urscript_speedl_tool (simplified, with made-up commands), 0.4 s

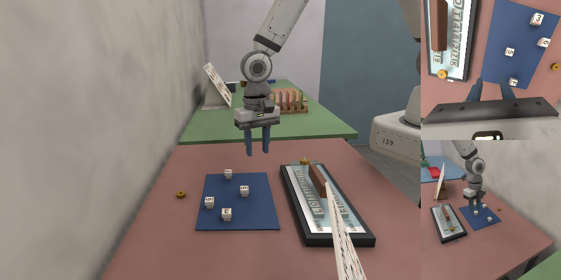R 105 287 625, 0 100 0, -98 0 -22, 38. Base. Camera 397, -3 37 93, 100 9 0

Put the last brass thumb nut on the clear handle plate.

speedl(in_tool([-0.017, 0.145, 0.001, 0.01, 0.00, -1.64]), a=5)
rq_move(168)
set_base([0.000, 0.000, 0.000])
